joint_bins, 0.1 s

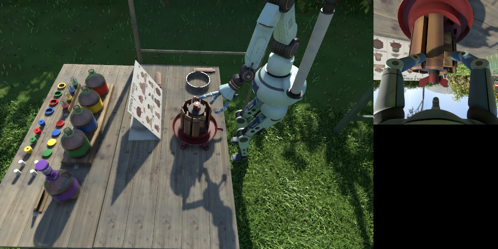R joints -46 23 133 -132 28 90, 389 310 221, 62 22 -75, 3 95 31, 109, tips 0 -31 146, 36 23 147, -98 57 127. Torso joints 300. Base. Camera 525 1179 1165, 0 -61 -79, -100 -3 3

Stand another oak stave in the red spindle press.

127 117 130 158 122 97 196 128 128 128 128 128 128 128 128 128 128 128 128 128
